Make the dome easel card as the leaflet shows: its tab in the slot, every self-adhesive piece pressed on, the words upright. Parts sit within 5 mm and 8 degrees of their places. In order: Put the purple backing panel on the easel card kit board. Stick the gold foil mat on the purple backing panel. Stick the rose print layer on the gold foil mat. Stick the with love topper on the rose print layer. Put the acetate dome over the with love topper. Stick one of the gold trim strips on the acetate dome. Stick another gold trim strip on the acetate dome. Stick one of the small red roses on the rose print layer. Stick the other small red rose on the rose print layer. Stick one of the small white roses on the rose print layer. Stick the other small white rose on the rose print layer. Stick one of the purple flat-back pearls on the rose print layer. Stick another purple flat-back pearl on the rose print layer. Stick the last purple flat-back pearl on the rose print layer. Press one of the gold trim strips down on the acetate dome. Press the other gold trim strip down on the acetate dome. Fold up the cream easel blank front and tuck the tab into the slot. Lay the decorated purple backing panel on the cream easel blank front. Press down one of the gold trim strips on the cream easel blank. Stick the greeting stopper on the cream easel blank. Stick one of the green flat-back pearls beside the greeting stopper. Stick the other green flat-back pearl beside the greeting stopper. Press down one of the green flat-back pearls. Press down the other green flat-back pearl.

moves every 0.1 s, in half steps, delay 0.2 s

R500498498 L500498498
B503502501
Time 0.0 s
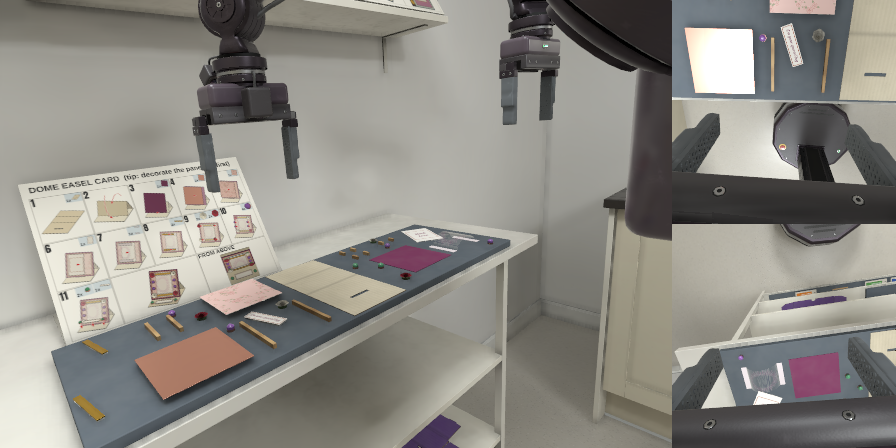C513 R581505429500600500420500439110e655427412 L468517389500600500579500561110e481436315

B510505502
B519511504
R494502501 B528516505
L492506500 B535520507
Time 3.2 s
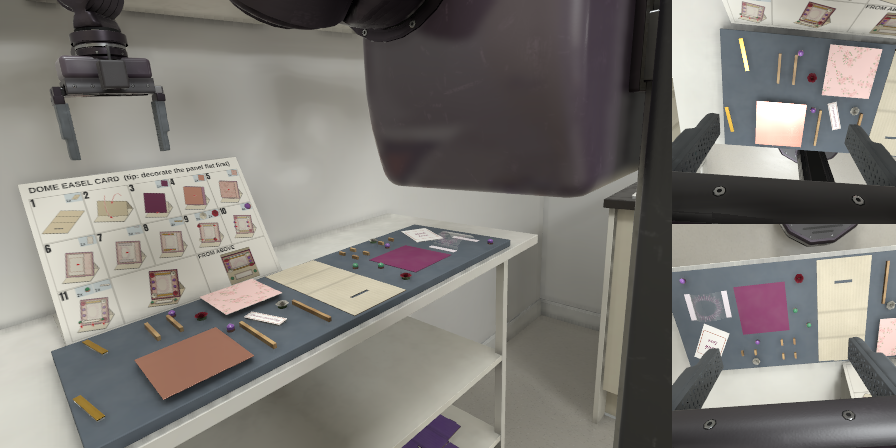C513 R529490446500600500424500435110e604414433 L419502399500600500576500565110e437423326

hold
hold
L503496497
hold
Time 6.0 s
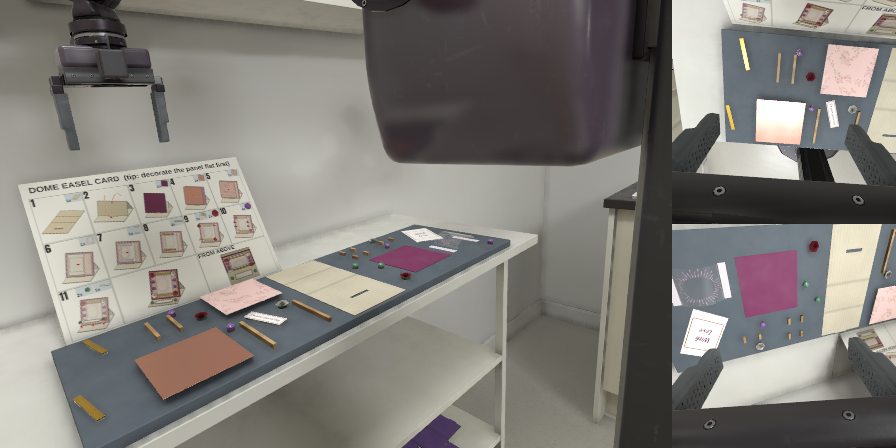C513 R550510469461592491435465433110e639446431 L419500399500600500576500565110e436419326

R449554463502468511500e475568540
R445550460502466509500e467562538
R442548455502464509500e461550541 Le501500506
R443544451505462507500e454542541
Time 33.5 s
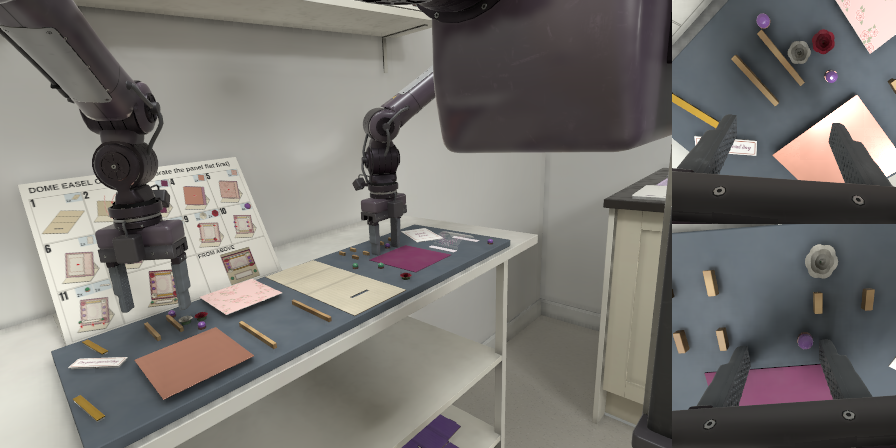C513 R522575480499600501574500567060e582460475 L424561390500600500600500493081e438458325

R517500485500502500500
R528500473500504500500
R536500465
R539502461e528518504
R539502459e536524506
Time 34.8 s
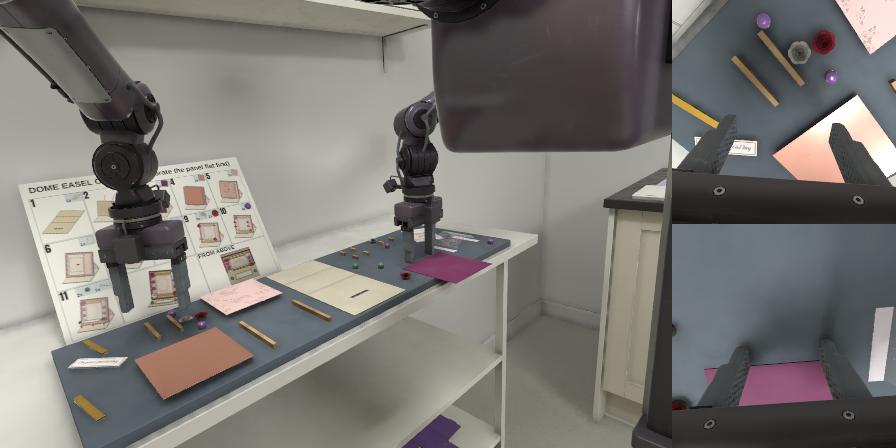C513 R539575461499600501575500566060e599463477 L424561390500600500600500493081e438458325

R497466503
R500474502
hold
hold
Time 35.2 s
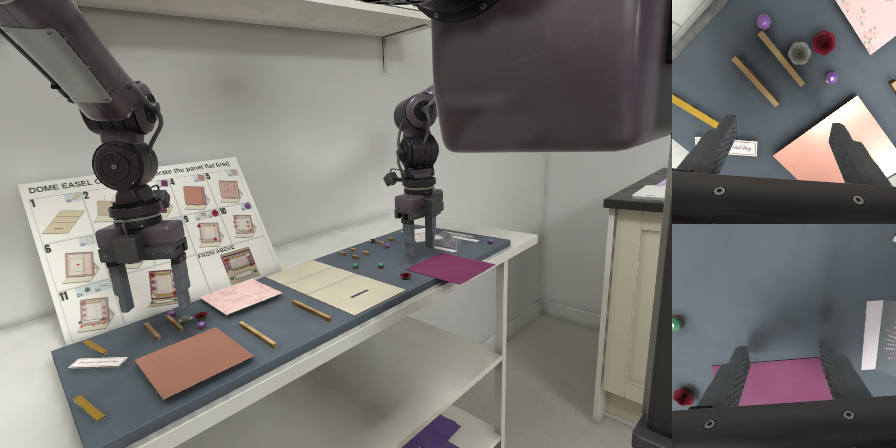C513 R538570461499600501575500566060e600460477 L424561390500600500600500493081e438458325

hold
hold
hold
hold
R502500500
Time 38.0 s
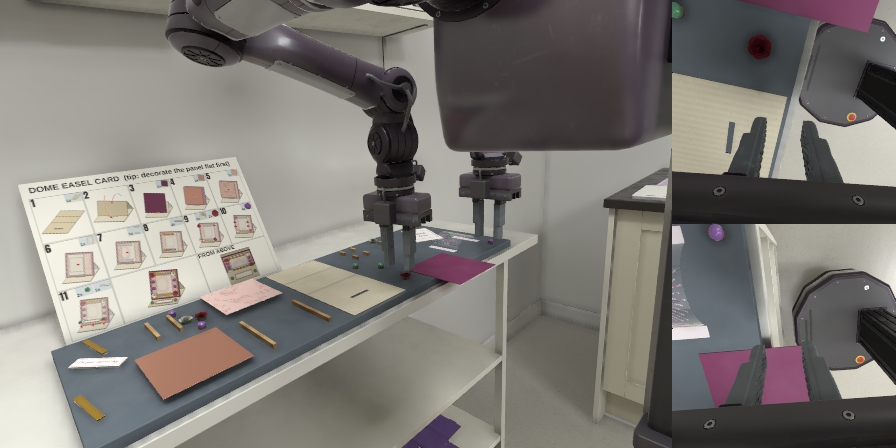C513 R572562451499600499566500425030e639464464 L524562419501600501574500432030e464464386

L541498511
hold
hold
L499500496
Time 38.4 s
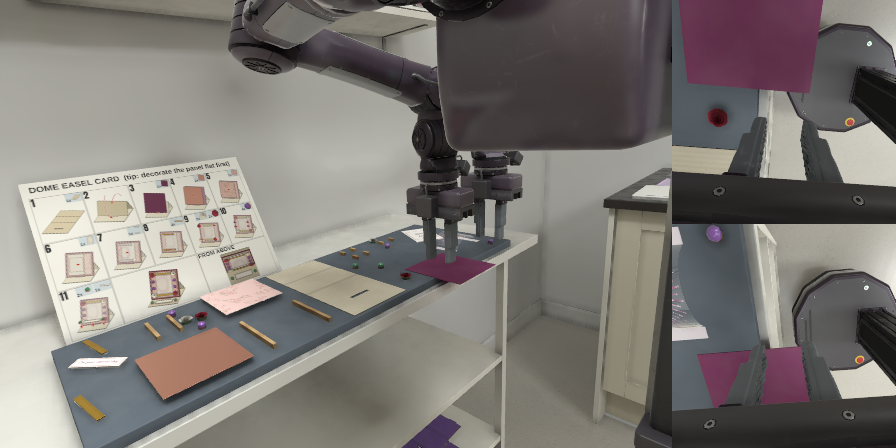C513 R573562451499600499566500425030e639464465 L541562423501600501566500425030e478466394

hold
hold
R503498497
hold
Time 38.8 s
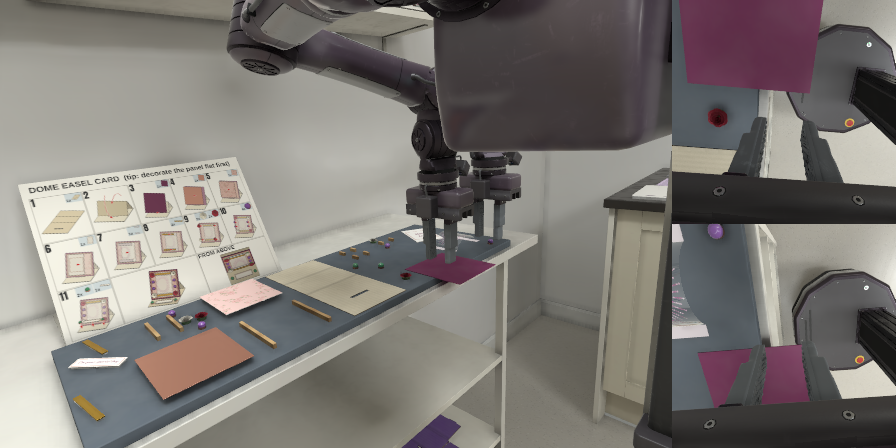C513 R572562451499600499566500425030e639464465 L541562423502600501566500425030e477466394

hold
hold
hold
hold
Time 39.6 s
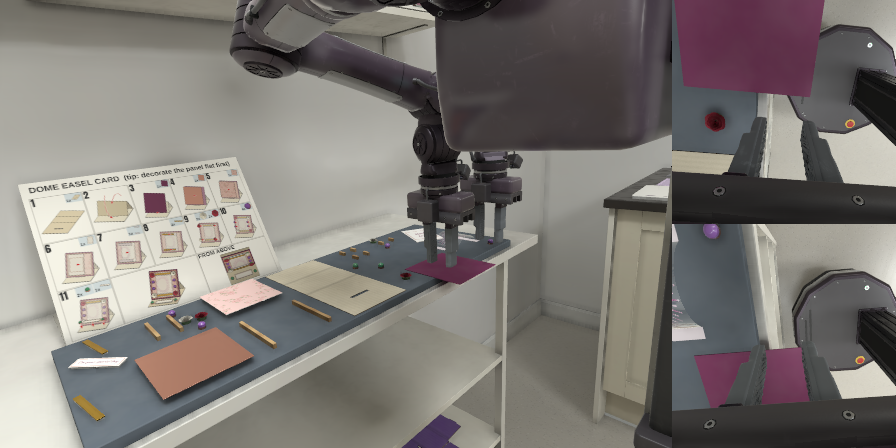C513 R572565450499600499566500425030e639464465 L541566423501600501566500425030e478468395

R499538496 L502538498
R499524496 L501524496
R501510496 L501510496
hold
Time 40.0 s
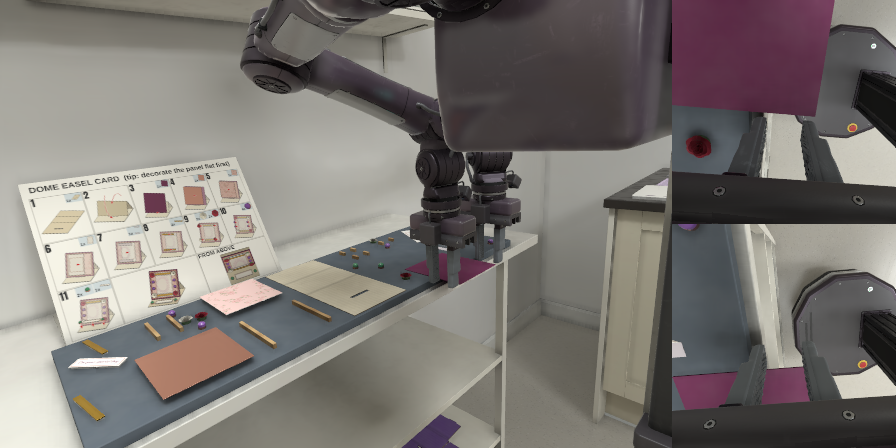C513 R572575450499600499566500425030e634467467 L542575424501600501566500425030e481473396

hold
R498498498
hold
hold
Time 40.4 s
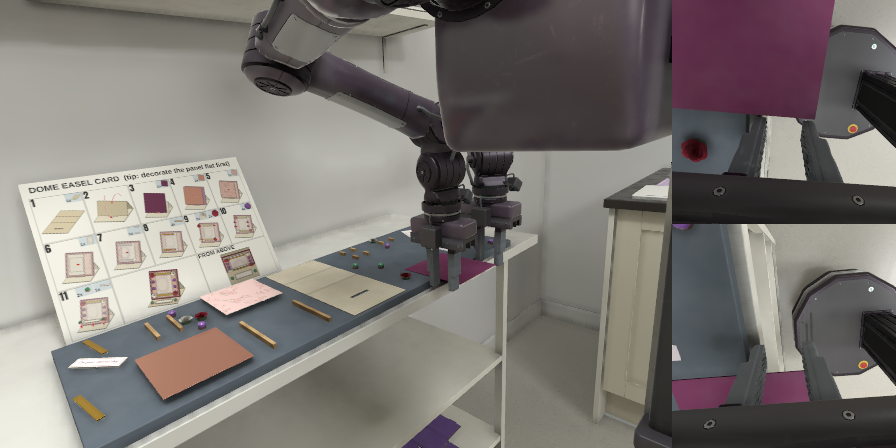C513 R572576450499600499566500425030e634467468 L542576424501600501566500425030e481474396

R497498497 L498498498
L497498497
hold
R499498496
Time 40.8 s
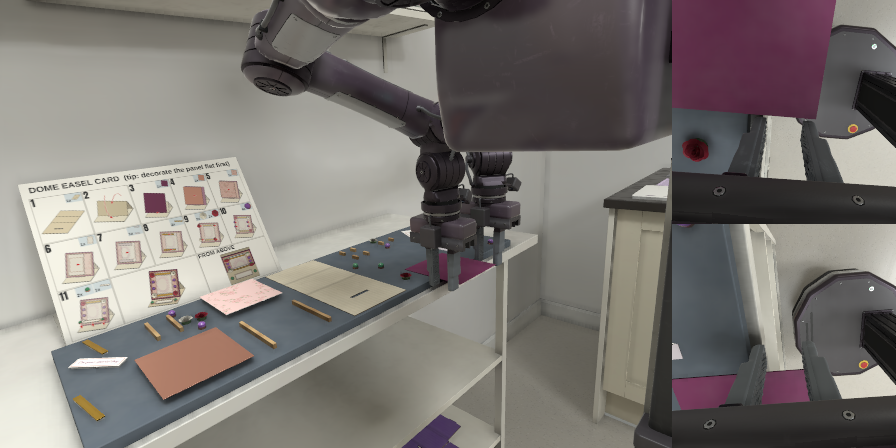C513 R572576450499600499566500425030e633467468 L542576424501600501566500425030e481474395

hold
hold
R499498496 L502498498
R497496495 L504498501
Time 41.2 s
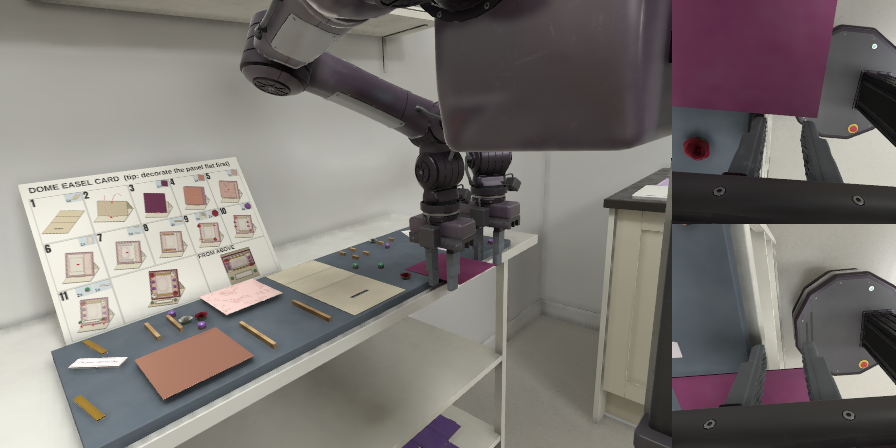C513 R571576450499600499566500425030e633467468 L542576424502600501566500425030e481473395

R495496495 L504496501
R495494495 L504494501
R495492493 L504494501
R495492493 L504492501
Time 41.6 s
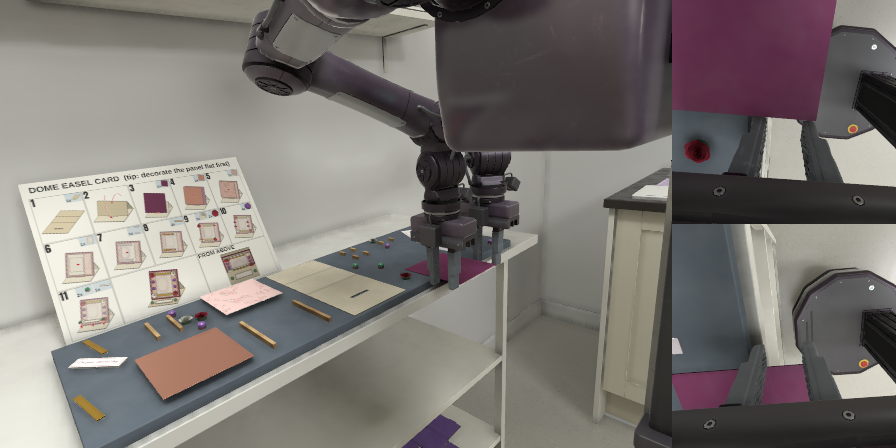C513 R571575449499600499566500425030e632467468 L542575425501600501566500425030e481473396

R495488493 L506486501502500498500
R495480493500500502500 L506478501
R494464491 L507464504
R490452490497500503500 L503452503
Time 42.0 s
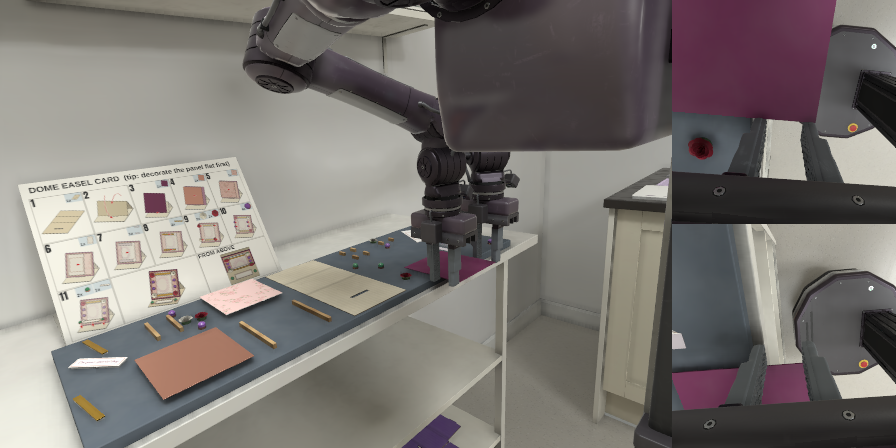C513 R570573449499600499566500425031e632467469 L542573425501600501566500425030e482473396

R473454490 L489454504
R455464492 L471462504e468472485
R438478493e443496527 L454478505e462474478
R430492493 L444490504
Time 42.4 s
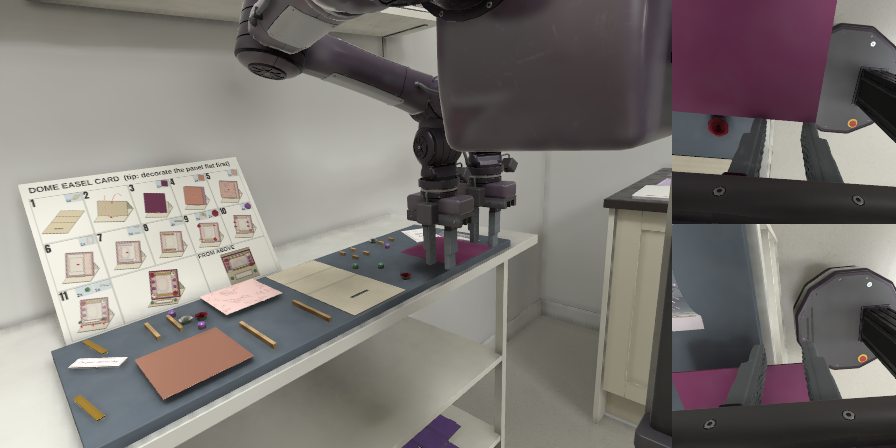C513 R568565449499600499565500424031e633465468 L540565425500600501566500425030e479468395

R428498491 L444496504
R432498492 L446496505
R442498492 L456496503503502497500
R455496490 L471496504
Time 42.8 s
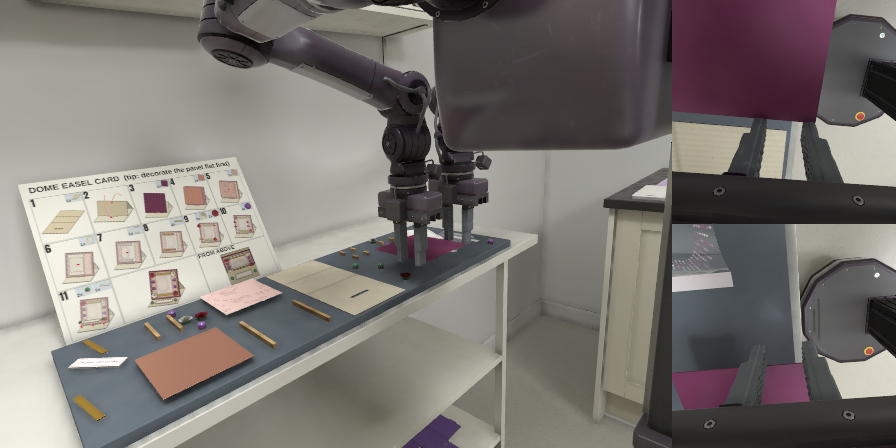C513 R554563450499600499566500424031e619464474 L526563425501600501566500425030e470464390

R473496492499502504500 L487498503
R488498491
hold
hold
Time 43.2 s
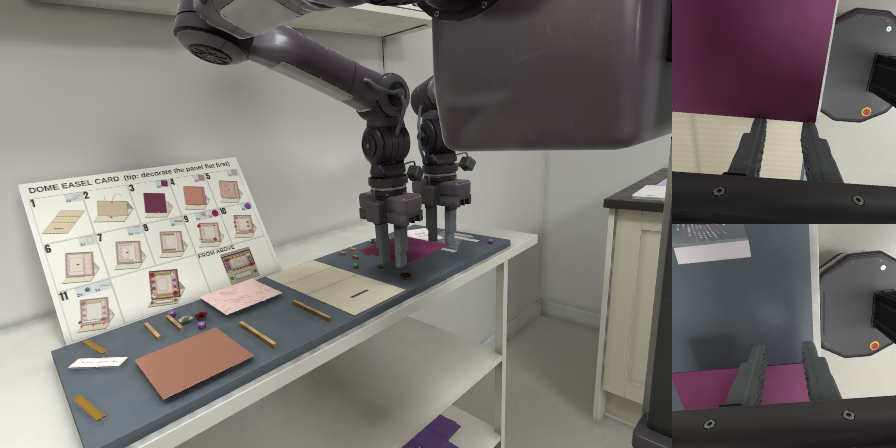C513 R547563450499600499565500424031e610465476 L519563426501600501565500424030e465463386

R491498492
B500501500
B500509500
L508496502 B500520500
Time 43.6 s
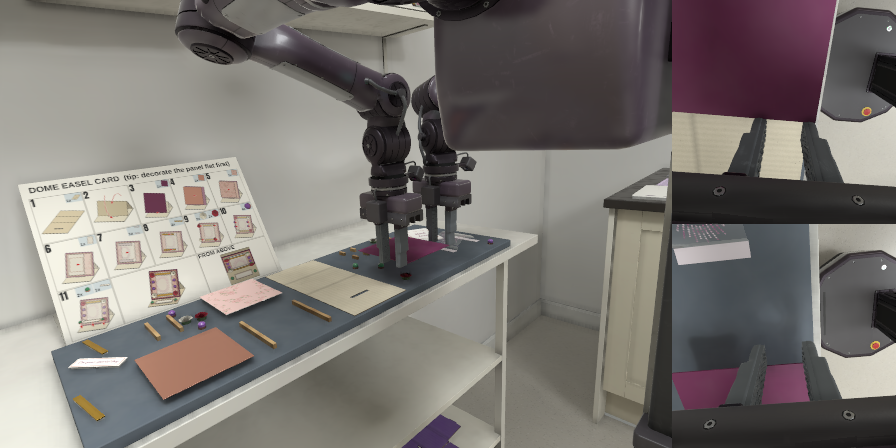C513 R547563450499600499565500424031e610465476 L519563426501600501565500424030e465463386

B500532500
B500543500
B500552500
R490496488498500502500 B500558500
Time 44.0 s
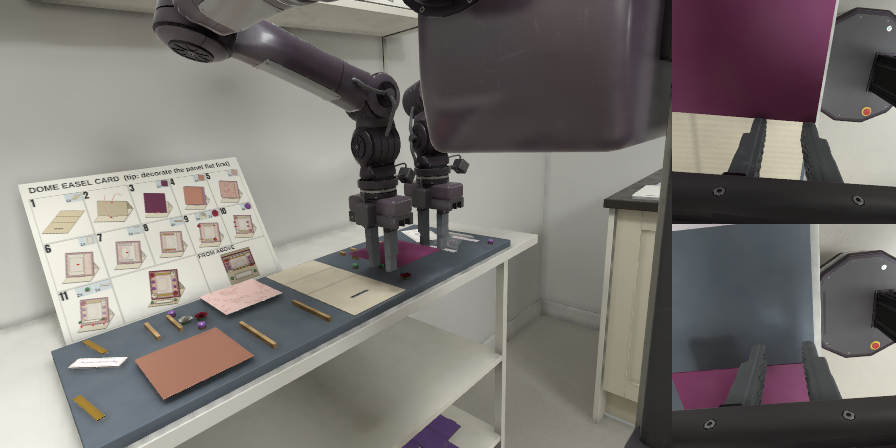C513 R540563443499600499565500424031e604465471 L512563419500600500565500424030e458463380

B500561501
B500562501
B500562500
B500559500
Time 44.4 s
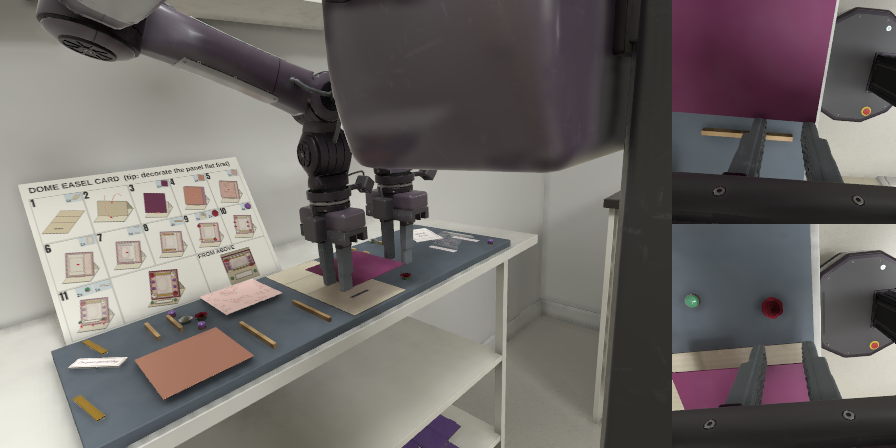C513 R519563425499600499565500424031e584465454 L491563401501600501565500424030e439463364

B500554500
B500547501
B500538500
R497500495 B500527500
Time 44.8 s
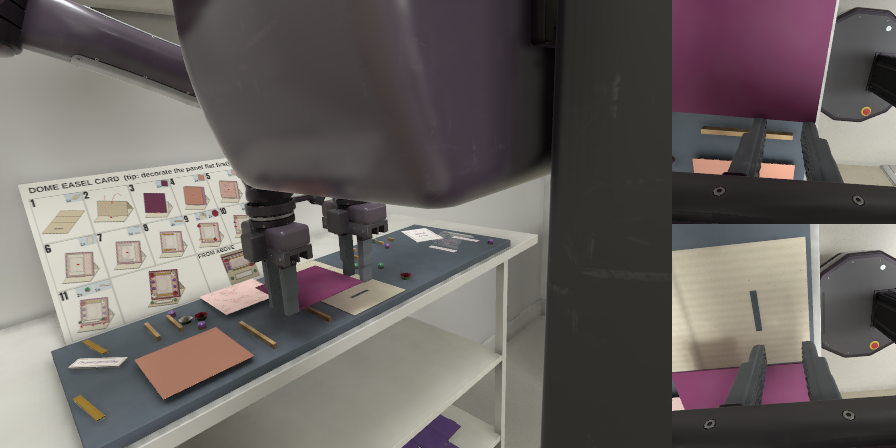C513 R500563408499600499565500424031e565465437 L471563384501600501565500424030e419463347

B500516500
hold
hold
hold
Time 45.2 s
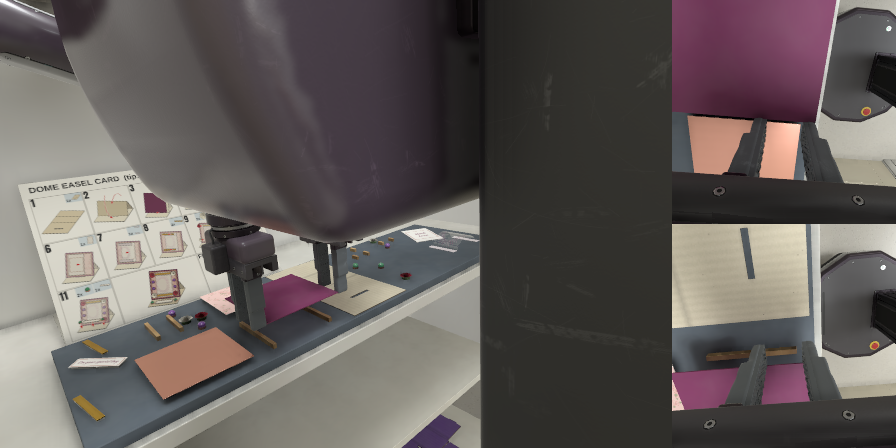C513 R491563401500600499565500424031e555465428 L463563377501600501565500424030e409463338

hold
hold
hold
hold
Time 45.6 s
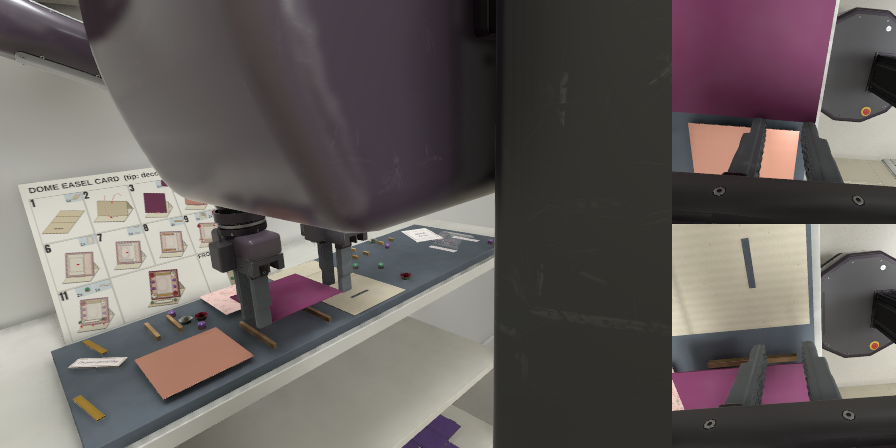C513 R493563403499600499565500424031e555465429 L464563378501600500565500424030e410463338

hold
hold
R495510495 L509510506
R493524494 L507524506
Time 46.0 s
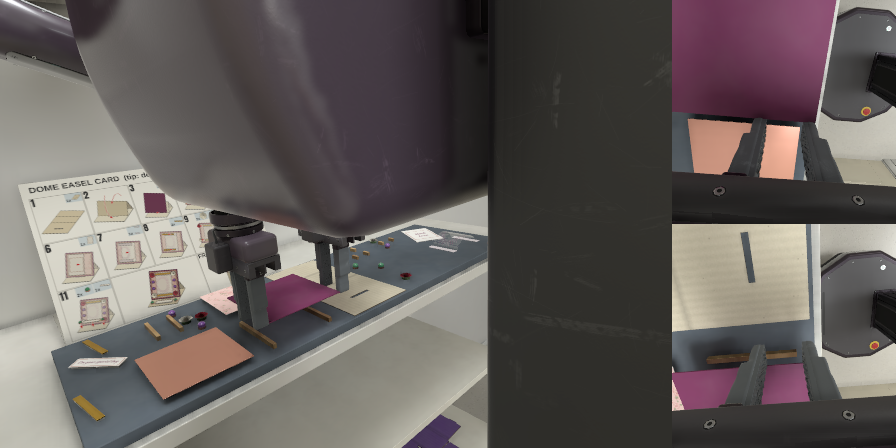C513 R492563402499600499565500424031e555465428 L464563378501600501565500424030e409463338

R491534494 L507534506
R491538494 L507536506
R493532492 L507532504
R493522492 L508522502
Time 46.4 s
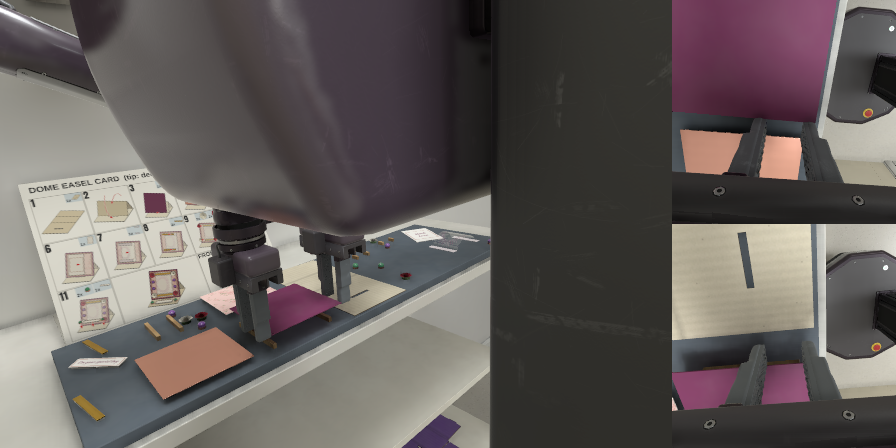C513 R492569403499600499565500424031e554467428 L464569378501600500565500424030e410466339

R495512493 L506510499
R497502495 L503502497
R501500496 L499500494
R504500499 L495500493
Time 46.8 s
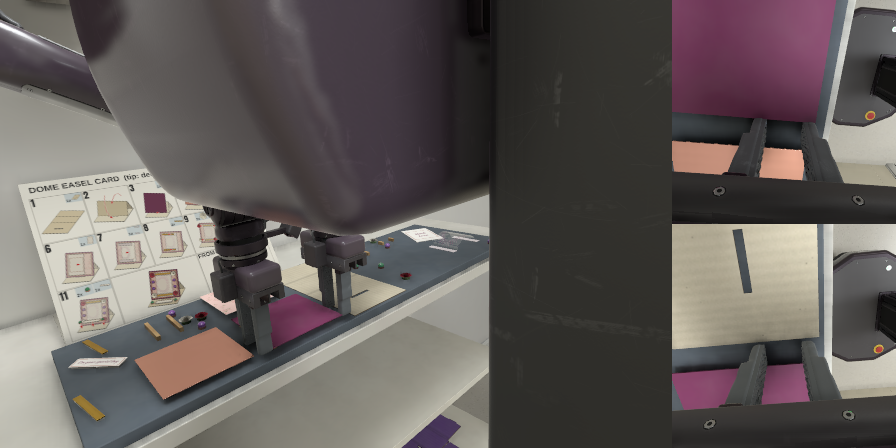C513 R492573403499600499565500424031e553469428 L464573379501600501565500424030e411469339

L495500493
hold
hold
hold
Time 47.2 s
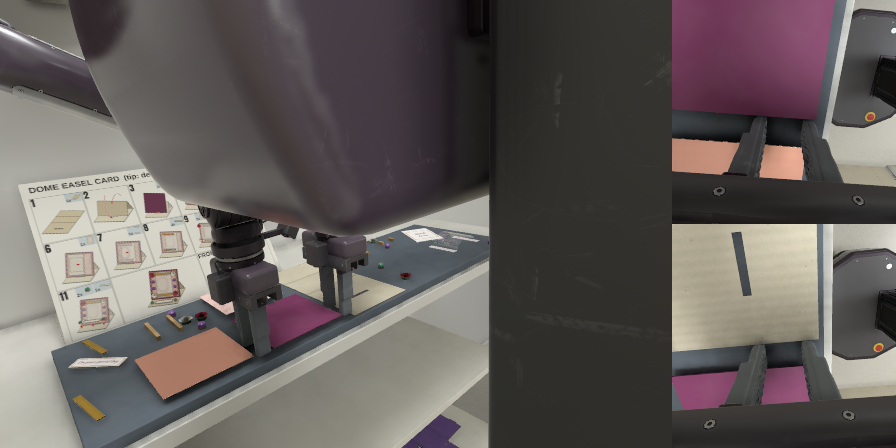C513 R492573403498600498565500424030e554470428 L463573378502600502565500424030e410469338

hold
R500476498 L499476496
R495452495 L495452495
R471446484 L471446484
R443454470e433480508 L442454467e454460456
R419472458 L417472456500498500500e447468440
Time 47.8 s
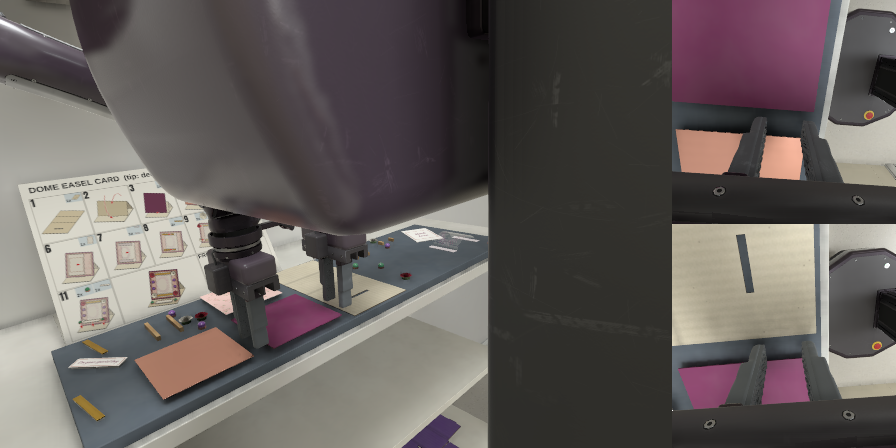C513 R492568403498600498565500424030e556468428 L463568378502600502565500424030e408466337

R404490453502500498500 L404492449e445478429
R402498451 L401500448
R406500451 L406498451
R425500458 L425500458
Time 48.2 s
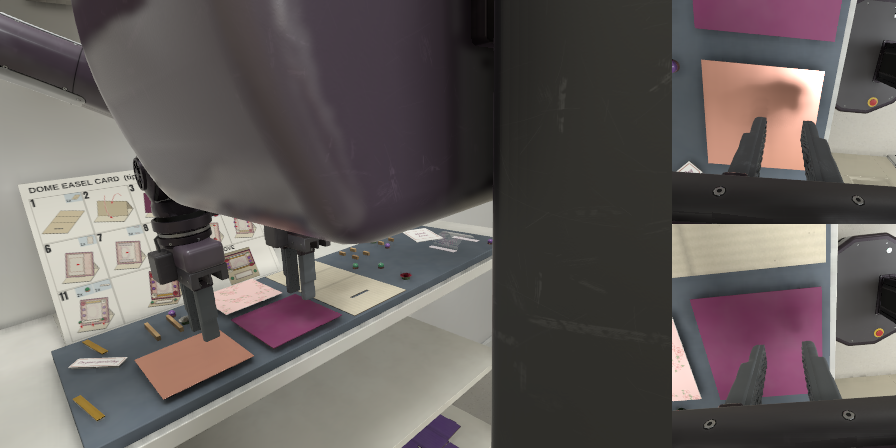C513 R476562395498600499565500424030e536466429 L446562369502600502566500425030e396459323

R447498470 L445498468
R474498486 L473498484
L495498495
R504498501
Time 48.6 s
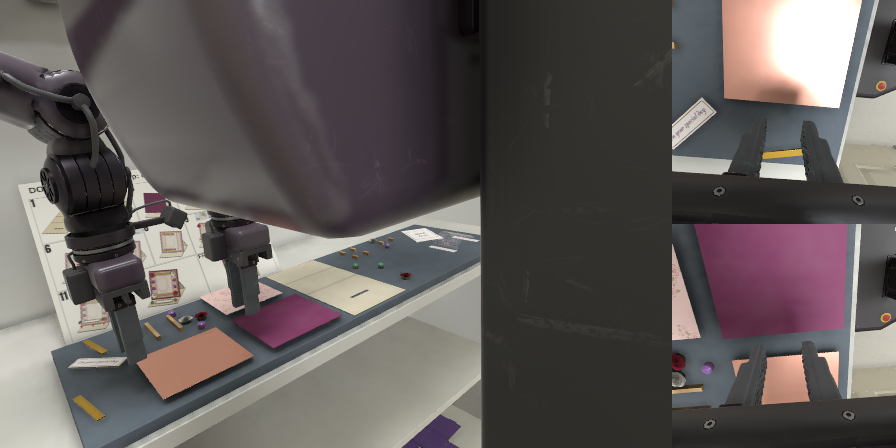C513 R458562386499600499565500424030e517468425 L428562360502600502566500425030e388457307

L504500501500500502500
L502500500
hold
hold
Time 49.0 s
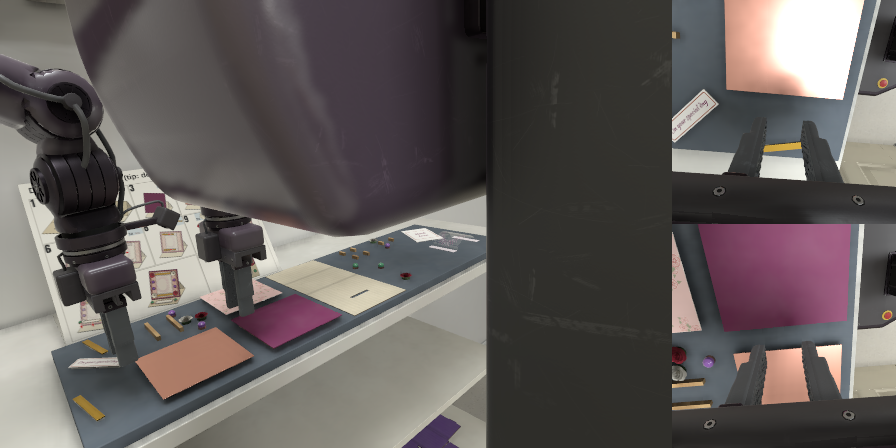C513 R457562386498600499565500424030e516468424 L427562360502600502566500425030e388457306

R501528496 L504526501
R499554494 L507550504
R499552494 L505550503e508526522
R499536496 L503536503
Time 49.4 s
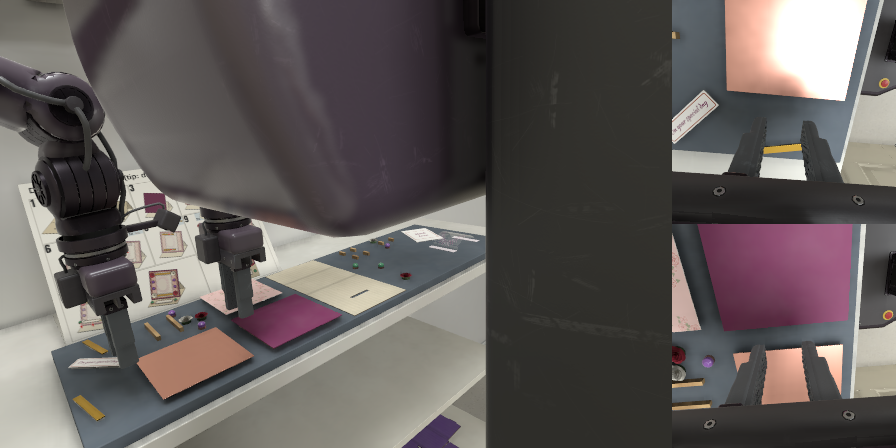C513 R457565386498600499565500424030e515469424 L427565360501600502566500425030e388459307

R499520496 L504518501
R499504494 L506504501
R497498495 L508498502
R497498495 L507498504
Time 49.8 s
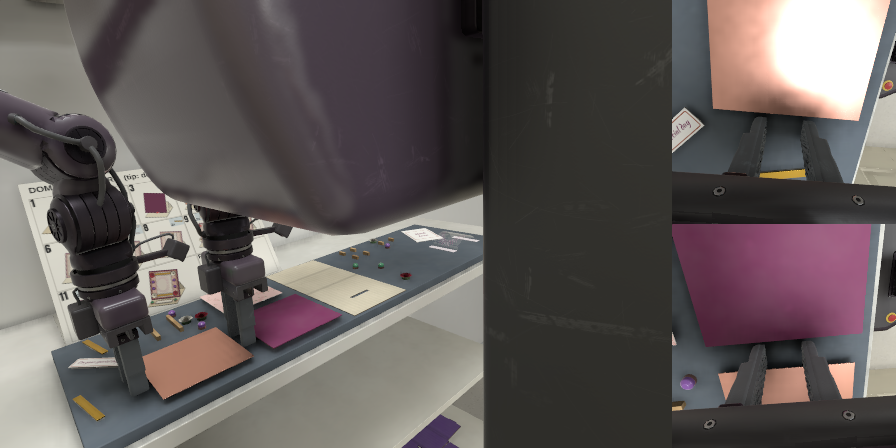C513 R456574385499600499565500424030e513474422 L428573361501600501566500425030e389463310

R499498496
R497496495 L505498503
R497490495e492490498 L505490503
R495480495 L507480504
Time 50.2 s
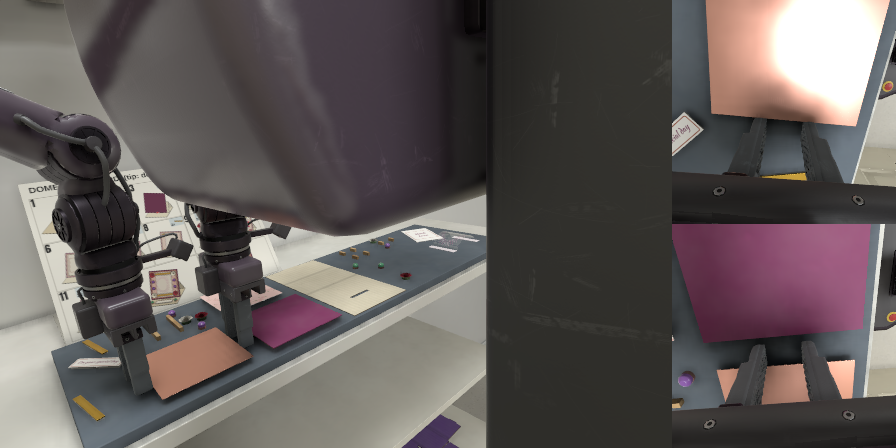C513 R456574384499600499565500424030e513474422 L429573361501600501566500425030e389463311

R495466493 L509464504
R499454494 L512454509
R513456507497500503500 L526458520503500497500
R528468520 L544468534e516484532
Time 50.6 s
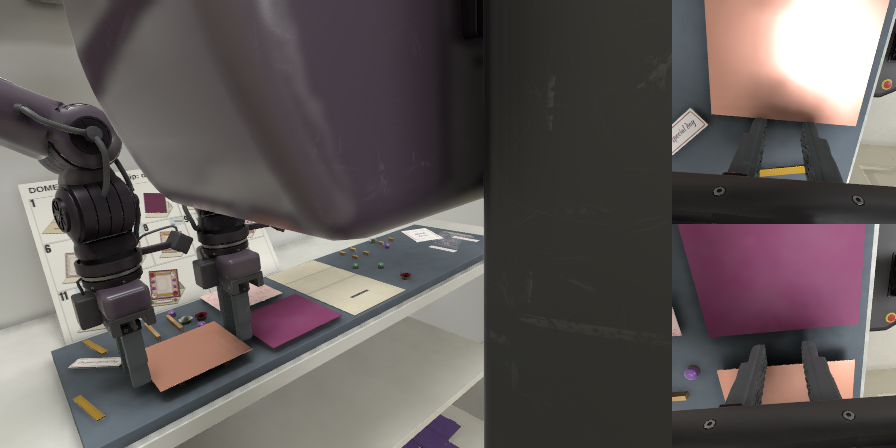C513 R455570384499600500565500424030e512472422 L429569361501600501566500425030e389462311

R539482529 L554482544
R544492534 L557492549
R544498534 L559496547
R544498534 L558496547
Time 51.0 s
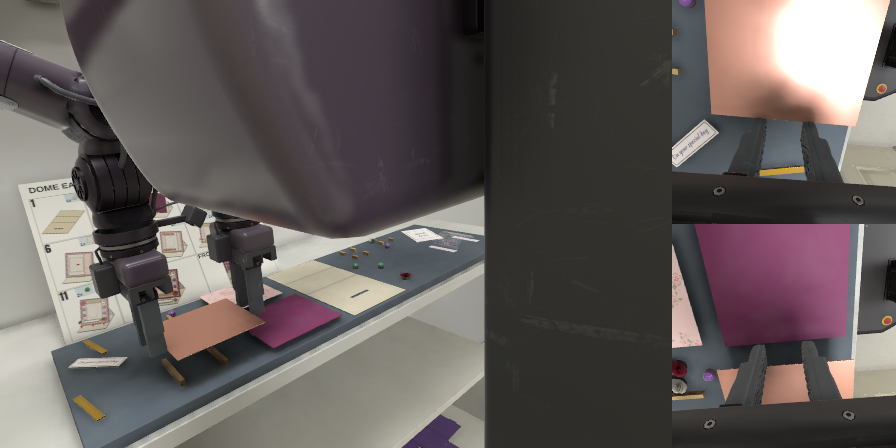C513 R462563389499600500565500424030e521467426 L435563367501600501566500425030e392458317

R542496531 L556496547
R542496531e560486509 L558496545
R544498532 L558496545
R541498529 L556496545
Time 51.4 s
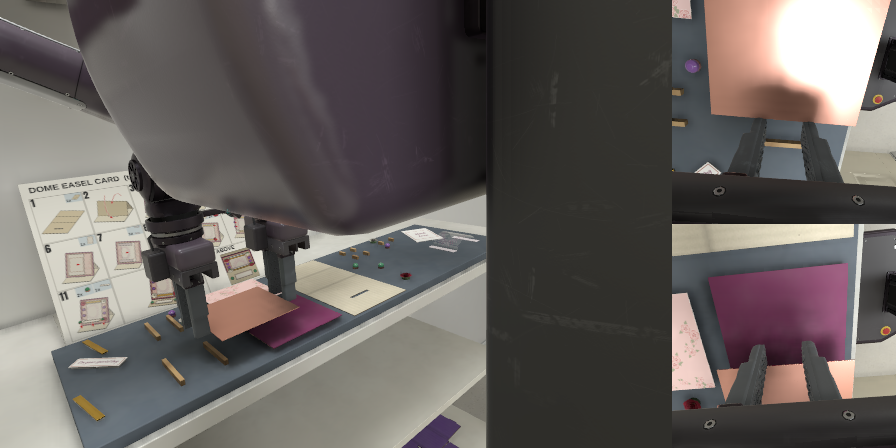C513 R472563399499600499565500424030e534466429 L446563376501600500566500425030e400461328

R534496524 L549496539
R525496518 L538498531e531498527
R511498504 L524498520e517498516
hold
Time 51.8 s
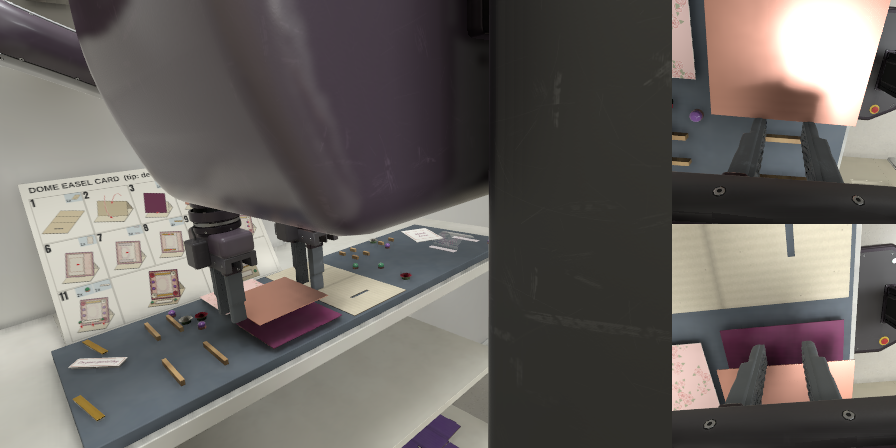C513 R482563407499600499565500424030e547464429 L456563384501600500566500425030e408463337

hold
hold
hold
hold
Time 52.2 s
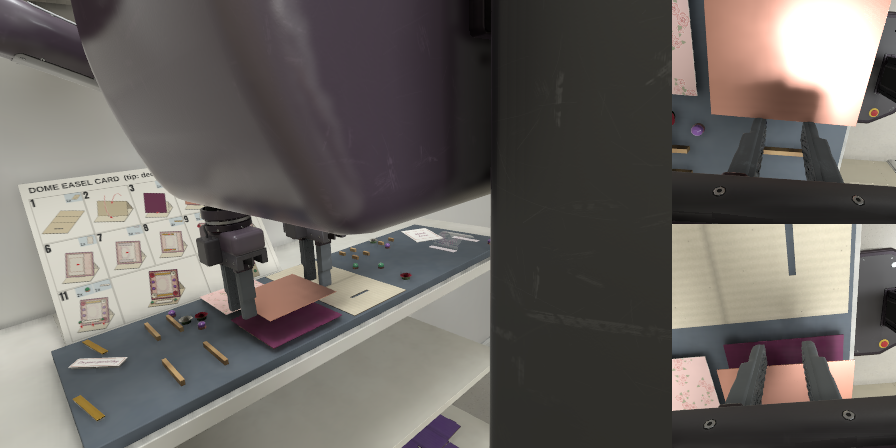C513 R485563409499600500565500424030e550464429 L458563386501600500565500424030e410462338

R495516493498498502500 L511514506
R495534495498496502500 L511532506
R495540495 L511538506
R495534493 L507534504
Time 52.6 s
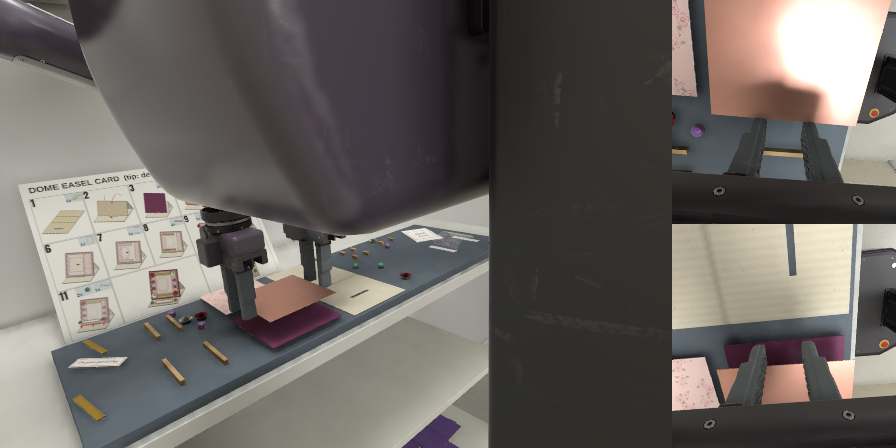C513 R485564409499600500565500424030e549465429 L458565386501600501566500424030e410463339

R496518491 L504518501502498498500
R499504494 L503504497
R503500497 L499498496
R504496499 L497496495
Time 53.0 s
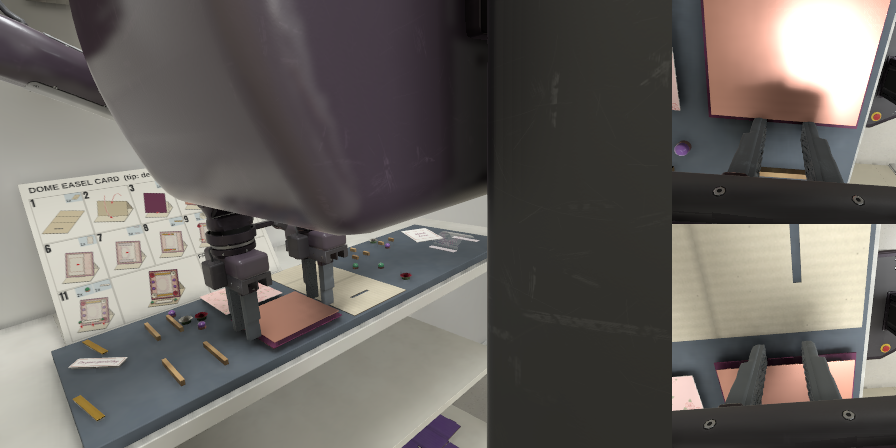C513 R485572410499600499566500425030e548468429 L458572387501600500566500425030e412468340

R507480504 L504492501
R510462508 L516488512
R519454514 L526494520500500502500
R526456520 L530504523497500503500
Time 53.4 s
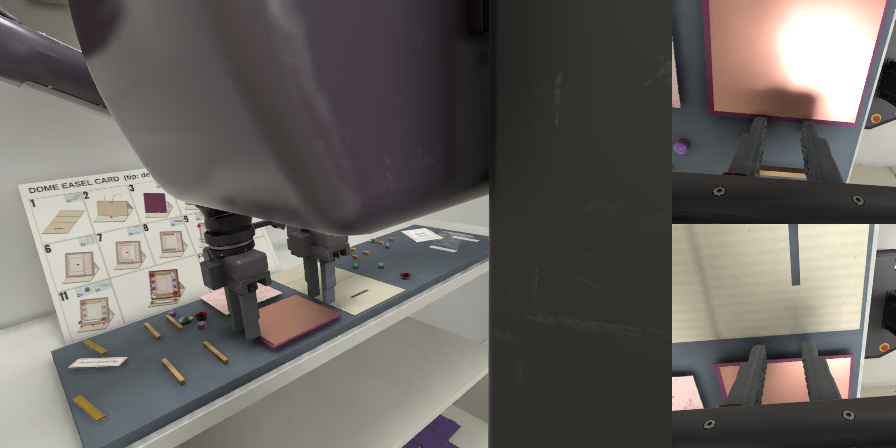C513 R486570410498600498566500425030e551468429 L458571387502600501566500425030e411467339

R519472514 L519512514
R508490502 L505514503
L497510497
hold
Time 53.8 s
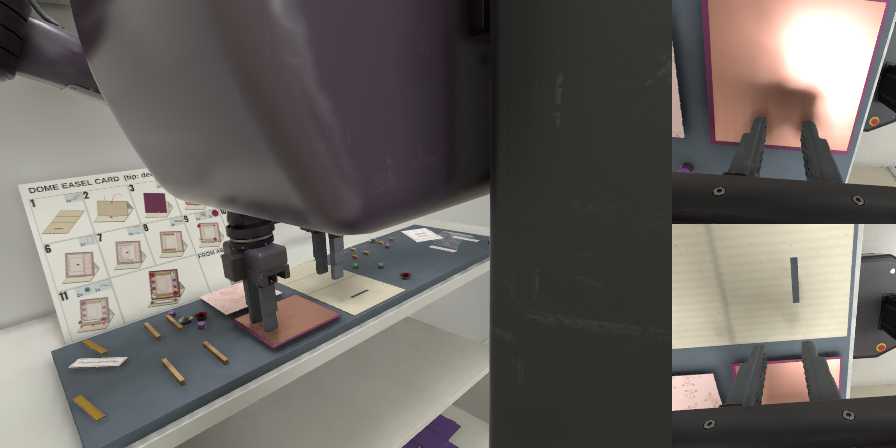C513 R490562414498600498566500425030e558464428 L464572391500600500566500425030e418469344

R498500500
hold
hold
hold
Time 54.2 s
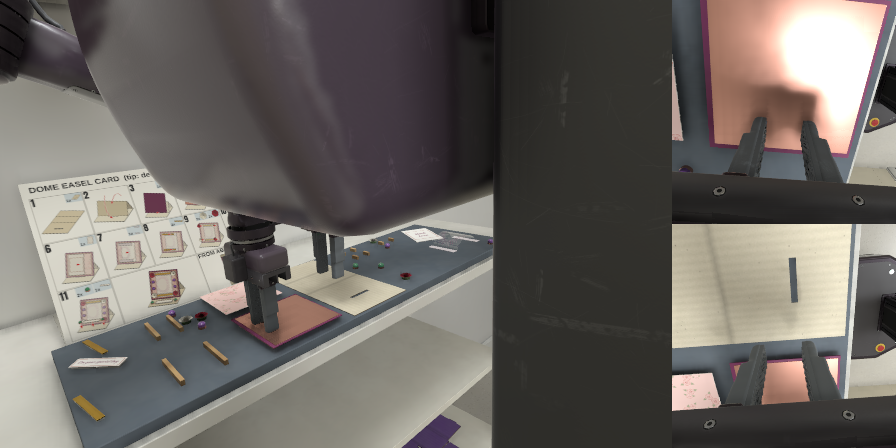C513 R490562414498600498566500425030e558464428 L464572391500600500566500425030e418469344

L497486497
L497462497e496474501
Re496494501 L501444496
L501444494
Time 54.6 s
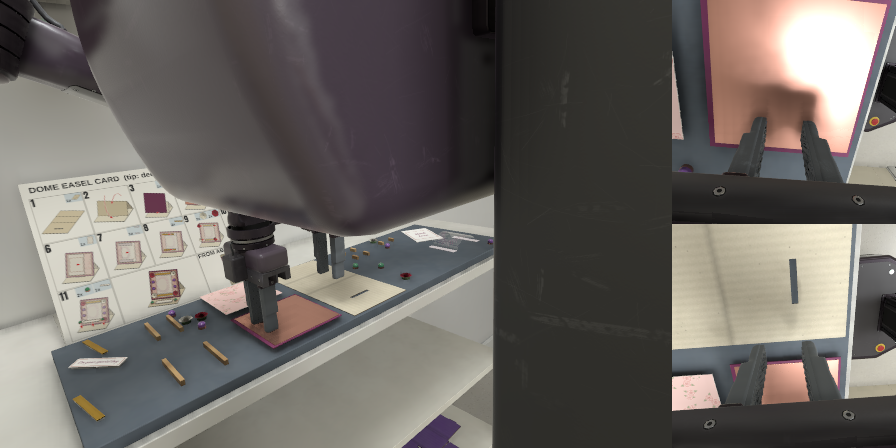C513 R490562414498600498566500425030e558464428 L464571391500600500566500425030e418469344

L501466494
L501490496
hold
hold
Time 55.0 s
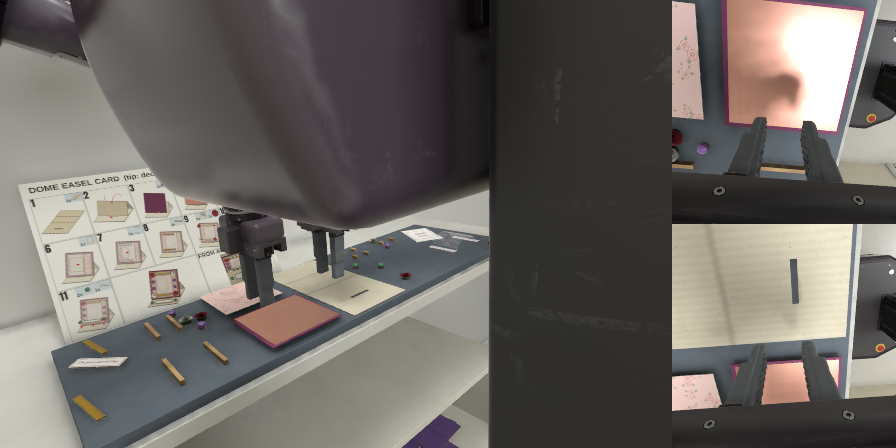C513 R490562414498600498566500425030e558463428 L464561392500600500566500425030e416462343

hold
B500494500
B500484500
B499473500
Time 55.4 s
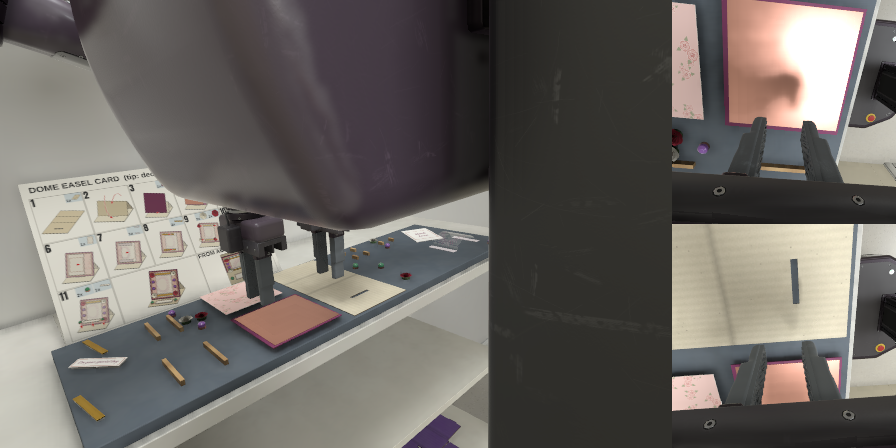C513 R490562414498600498566500425030e558463428 L464561392500600500566500425030e416462343

B499464500
B500456500
B500451499
B499449499
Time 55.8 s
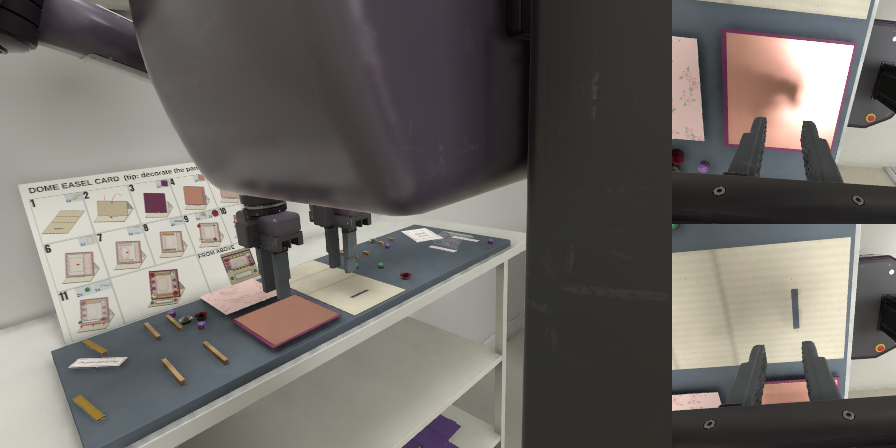C513 R498561420499600499566500425030e566463435 L471561398501600500566500425030e425462350

B499451500
B499454500
B499459500
B500466500
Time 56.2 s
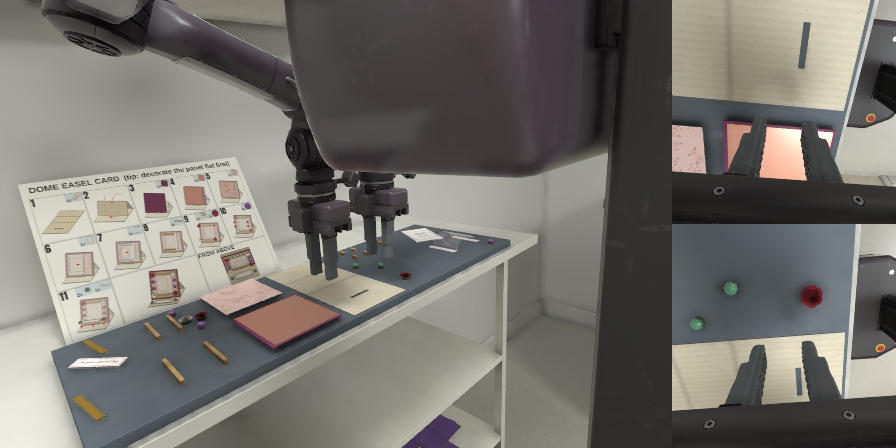C513 R516562436498600498566500425030e583463449 L490561413500600500566500425030e442462365

B500475500
L497498495 B500486500
hold
hold
